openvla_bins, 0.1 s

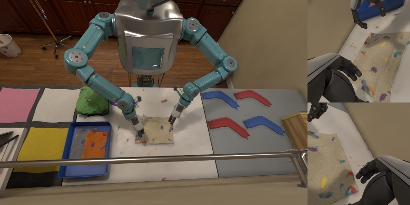R -99 154 829, -13 42 90, 52 80 -30, 62, tips 15 8 125, 22 85 125, 4 85 125. L 127 89 883, -6 41 91, 49 -78 39, 62, tips 15 -8 125, 21 -85 126, 4 -85 126. Base. Camera 905, 9 -45 -89

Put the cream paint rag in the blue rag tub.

133 133 126 126 122 115 165 128 128 128 128 128 128 128 128 128 122 128 128 127 134 141 166 128 128 128 128 128 128 128 128 128 128 128 128
